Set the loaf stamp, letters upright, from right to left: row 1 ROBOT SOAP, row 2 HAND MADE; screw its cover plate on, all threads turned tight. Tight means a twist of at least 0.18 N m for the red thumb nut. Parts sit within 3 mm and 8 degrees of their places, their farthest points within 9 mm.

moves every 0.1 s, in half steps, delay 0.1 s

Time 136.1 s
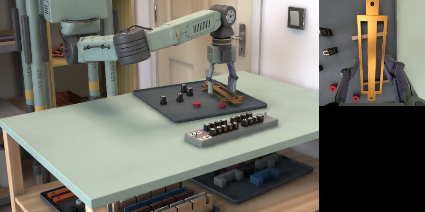C518 R551625681500600500596500528064e480577627

hold
hold
R500486500
R500470500
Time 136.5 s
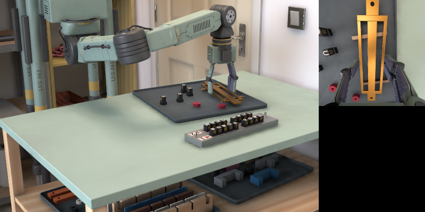C518 R551625681500600500596500528064e480577627

R501448496500504500500
R499438485500506500500e492458506
R499450463500514500500e475450500
R497472442500524500500e465462492
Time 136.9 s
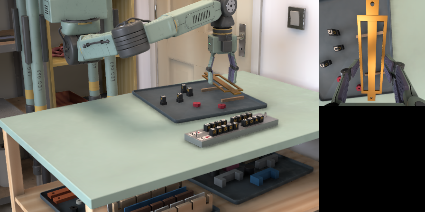C518 R551615679500600500597500526064e479572628

R497490415500536500500
R497496401500542500500
R497498390500544500500
R497498390498544500500
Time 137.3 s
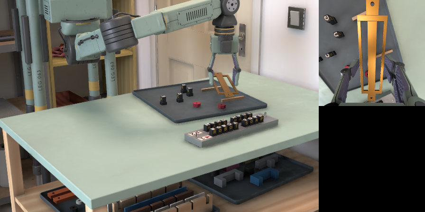C518 R551613661500600501600500499064e471567625

R496498388498546500500
R496496386498546500500
R496496388500546500500
R497500390500546500500
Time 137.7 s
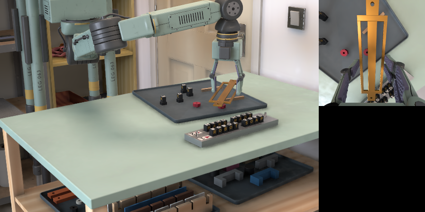C518 R551613635500600501593500463064e463567621

R497502390498546500500
R497504390498544500500
R497506392498544500500
R497508399498542500500
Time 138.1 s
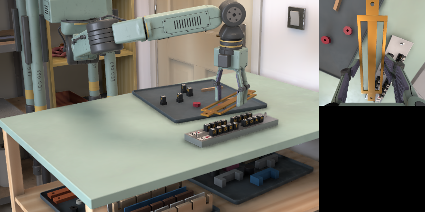C518 R551614615500600501578501438064e462568620

R497506415498536501500
R498504432498528500500
R499502451498520500500
R501500471500512500500
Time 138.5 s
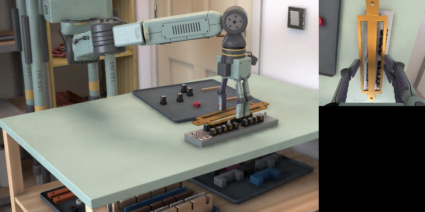C518 R550616597500600500560500420064e464570621

R500498490
R500498498
hold
hold
R500502502
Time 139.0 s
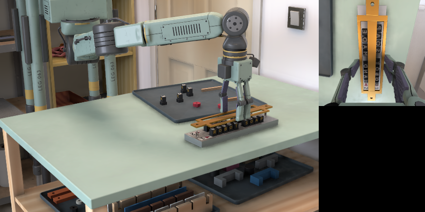C518 R550616595500600501558501418064e465570621

R500508502
R500510500
R500508500
R500506500
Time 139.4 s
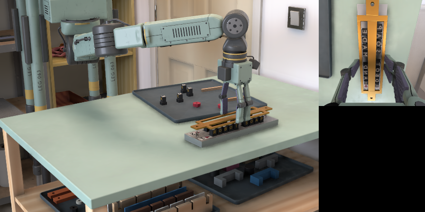C518 R550618595500600501558501418064e465571621

R500506502
R500508502
R500508500
R500510500
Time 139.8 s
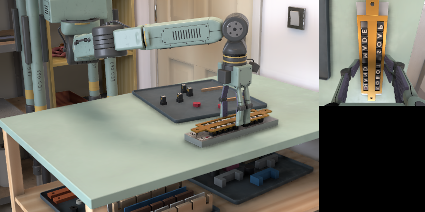C518 R550620595500600501558501418064e465572620

R500512500
R500512500
R500508500
hold
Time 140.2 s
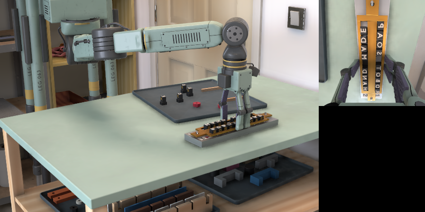C518 R550623595500600501558501418064e464573620

hold
hold
R500502500500500500512
hold
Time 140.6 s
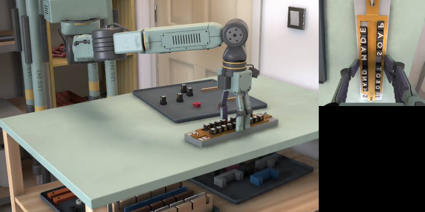C518 R550624595500600500558500418065e464574620

hold
hold
hold
hold
R500492502
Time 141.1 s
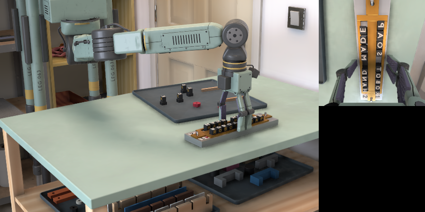C518 R550624595500600500558500418076e464574620

R500478500
R499462504
R496448509500496500500
R490452524500490500460
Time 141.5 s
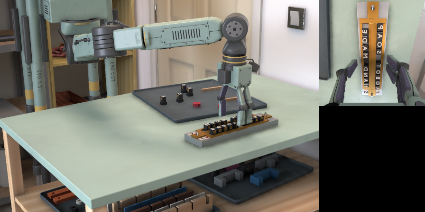C518 R550619596500600501558501418076e465572620

R480468549500482500460
R472486578500472500460
R462496600500462500462
R458500616500458500500
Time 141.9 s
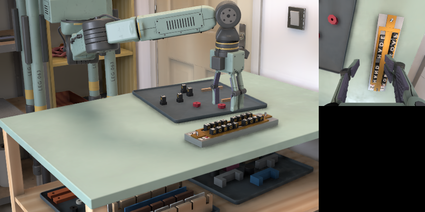C518 R546613607500600500570500428061e459567620

R457502621501456502500
R457504621501454502500
R458508619502454500500
R461514606504460501500
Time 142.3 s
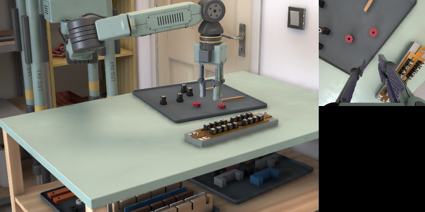C518 R536613632500600499589499454034e449566617

R466518591504466501500
R476516566502476500500
R484512543502484500500
R492506525
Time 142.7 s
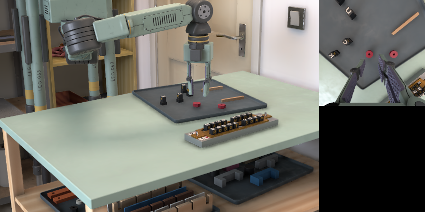C518 R530616649501600499597499475034e446567617

R498504510
hold
hold
R500500500500498500500
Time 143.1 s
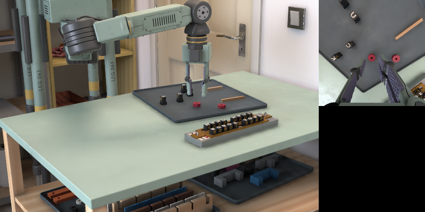C518 R529617651500600500597500477034e446567616

hold
hold
R500516500
R500530500
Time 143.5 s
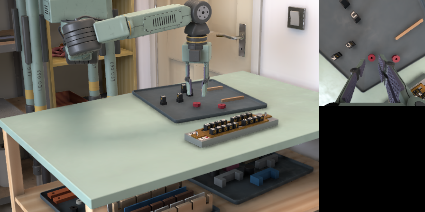C518 R529617651500600500597500477034e446568616

R500538500500498500500
R500532502
R500524500
R500518500
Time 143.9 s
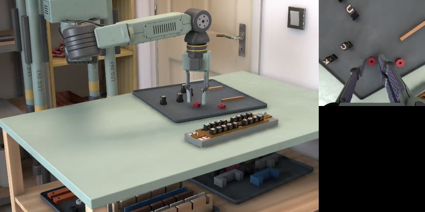C518 R529624651500600500598500478034e446571616

R500510500
hold
hold
R500500500500500500477
hold
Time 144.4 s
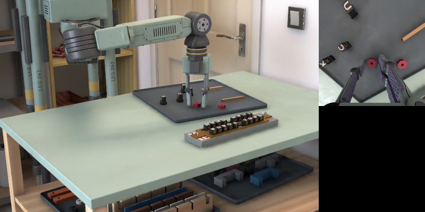C518 R529626651500600500598500478034e446572615

hold
hold
hold
hold
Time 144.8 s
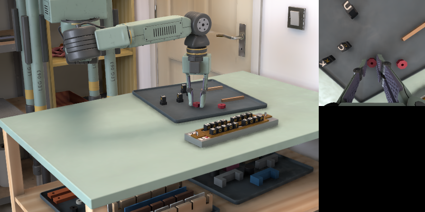C518 R529626651500600500598500478023e446572615

hold
hold
hold
hold
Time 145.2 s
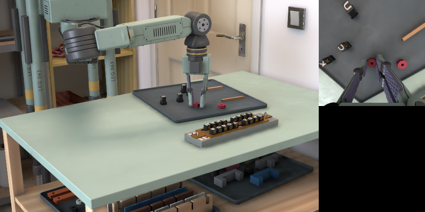C518 R529626651500600500598500478023e446572615

R500484500
R500466500
R502446499500498500500
R508438494500492502500
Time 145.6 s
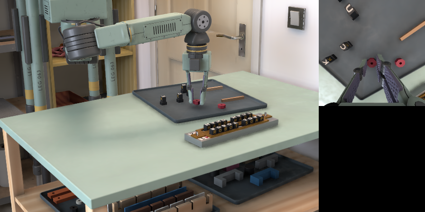C518 R529623651500600500598500478023e446570616

R526448477500478502500
R546468462500462500500
R571486441500442500500
R589496426500426500500
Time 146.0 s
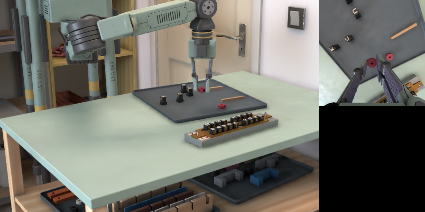C518 R536612645500600501600500498023e453568618

R602502417500418500500
R604504416499416498500
R605508414497412497500
R599512419497416495500
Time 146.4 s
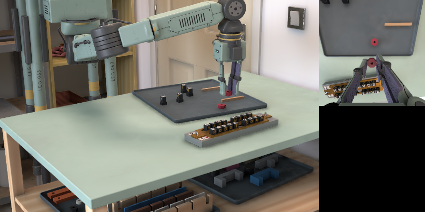C518 R554612631499600502588500547023e467571622

R587518428499428498500
R569520442497444497500
R550516460497458497500
R530510476497476497500
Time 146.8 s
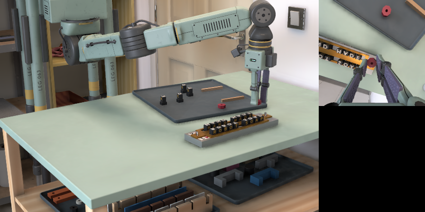C518 R572615617499600502553499585023e486574632

R515504487499488498500
R503502495498496500500
hold
hold
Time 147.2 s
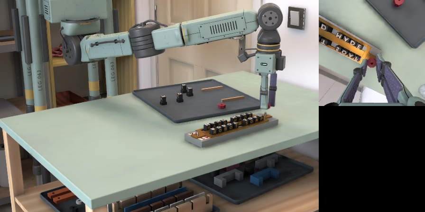C518 R576616614500600500542500591023e491574636

R502506500500494500500
R502512500500490500500
R500514500500490500500
R500512498
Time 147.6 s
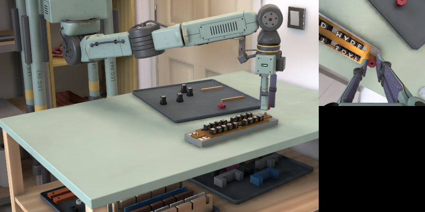C518 R576618614500600500539500592023e491575636

R500512500
R500512500
R500510500
R500508500500504500500
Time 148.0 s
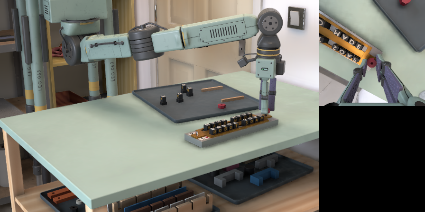C518 R576620614500600500537500593023e490576635

R500504500500524500500
R500502500500552500500
R500502500500582500500
R500502500500604500500
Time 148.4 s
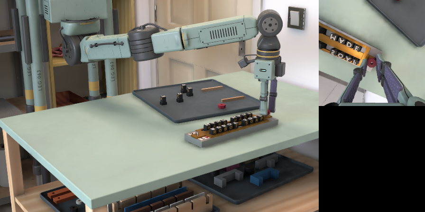C518 R576621613500600500553500585023e490577635

R500502500500610500500
R500502500500612500500
R500502500500614500500
R500502500500616500500
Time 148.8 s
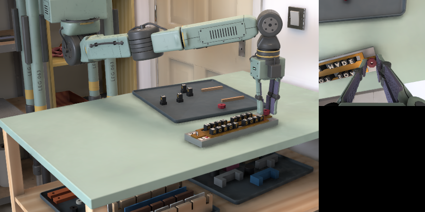C518 R576621614500600500597500524023e490576635

R500502500500614500500
R500502500500616500500
R500502500500616500500
R500502500500616500500
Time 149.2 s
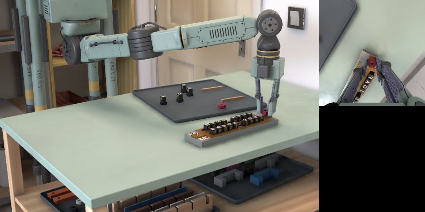C518 R576621614500600500583500445023e490576635

R500502500502616500500
R500502500502616500500
R500502500500614502500
R500502500500616502500
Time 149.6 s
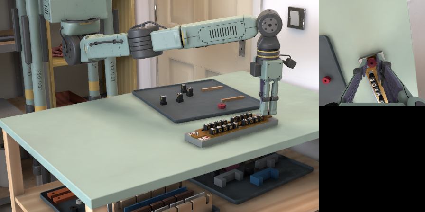C518 R576621613500600500516500401023e490575635

R500502500502616500500
R500502500502614500500e498506500
R500502500500614500500
R500502500500616500500
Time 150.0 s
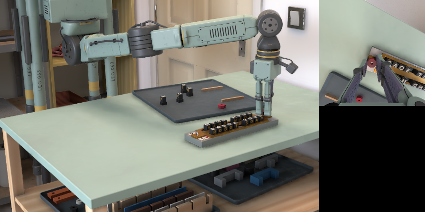C518 R576621613500600500438500422023e490575635

R500502500502614500500
R500502500502614500500
R500502500500614500500
R500502500500616500500
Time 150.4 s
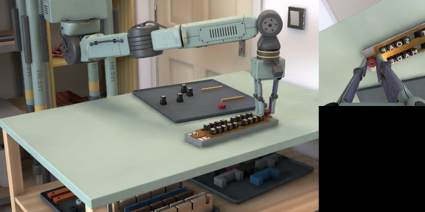C518 R576621613500600500400500503023e490575635

R500502500500616500500
R500502500500614500500
R500502500500616500500
R500502500502610500500
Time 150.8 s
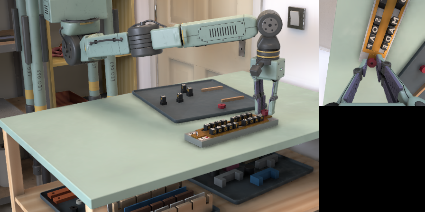C518 R576621613500600500428500569023e490574635

R500502500500596500500
R500502500500572500500
R500502500502540500500
R500502500500514500500
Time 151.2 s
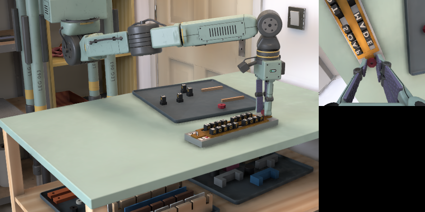C518 R576621613500600500491500600023e490573635

hold
hold
R500502500500500500510
R500502500500500500505
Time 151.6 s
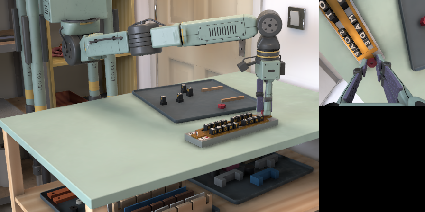C518 R576621613500600500494500600023e489573635

hold
hold
R500498500500498500500
R500490500500486500500
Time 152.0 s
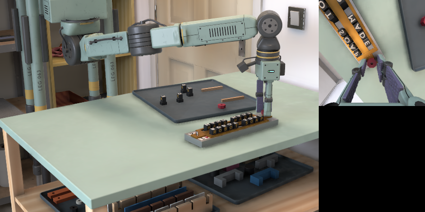C518 R576621613500600500494500600028e489574635

R500484500500468500500
R500484500500436500500
R500492500500406500500
R500498500500390500500
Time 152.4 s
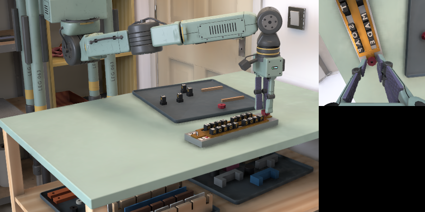C518 R576619613500600500462500593028e490573635

R500500500500386500500
R502500500500388500500
R502500500500388500500
R500500500500386500500
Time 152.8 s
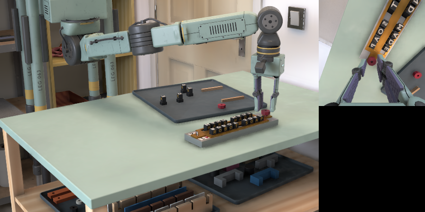C518 R576619613500600500404500527028e490573636

R500500500500386500500
R500500500500388500500
R500500500500388500500
R500500500500390498500
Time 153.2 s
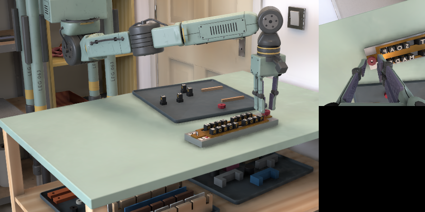C518 R576619613500600500414500448028e491574636

R500500500500390498500
R500500500500388500500
R500500500500388500500
R500500500500388500500
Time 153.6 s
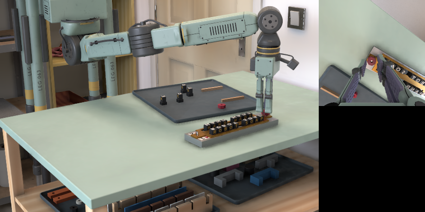C518 R576619613500600500467500406028e490574636

R500500500500386500500
R500500500500390500500
R500500500500388500500
R500500500500388500500
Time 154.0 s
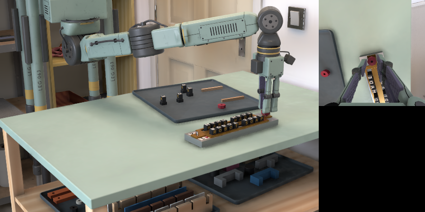C518 R576619613500600500555500416028e491574636

R500500500500388500500
R500500500500388500500
R500500500500386500500
R500500500500388500500
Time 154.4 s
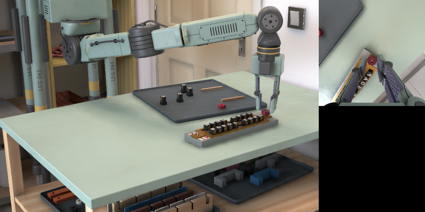C518 R576619613500600500596500472028e491575636

R500502500500388500500
R500508500500388500500
R500514500502392500500
R500512500502420500500
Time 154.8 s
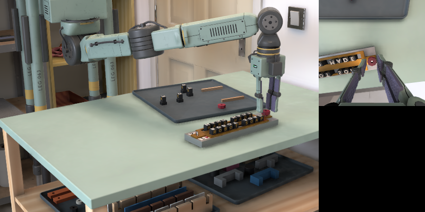C518 R576620613500600500587500550028e490575635

R500508500500450500484
R500504500498476500500
hold
R500500500
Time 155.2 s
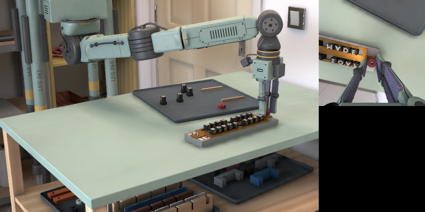C518 R576621613500600500566500575024e490576635

hold
hold
hold
hold
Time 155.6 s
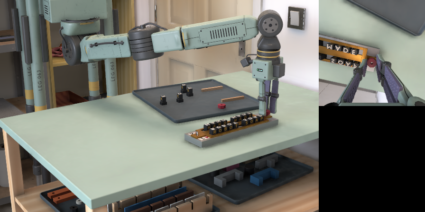C518 R576621613500600500566500575023e490576635

R500500500500502500500
R500500500500514500500
R500500500500532500500
R500500500500564500500
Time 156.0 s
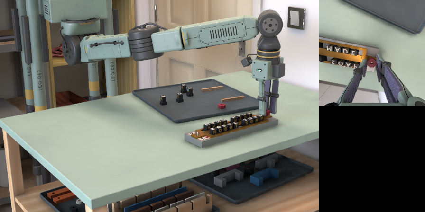C518 R576621613500600500571500570023e490576635

R500500500500594500500
R500500500500608500500
R500500500500610500500
R500500500500612500500
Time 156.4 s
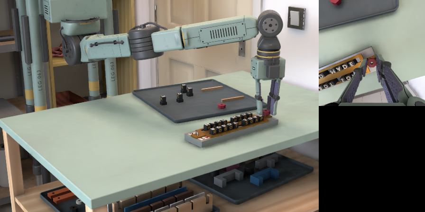C518 R576621613500600500600500501023e490576635

R500500500500612500500e500508498
R500500500500614500500
R500500500500614500500
R500500500500612500500
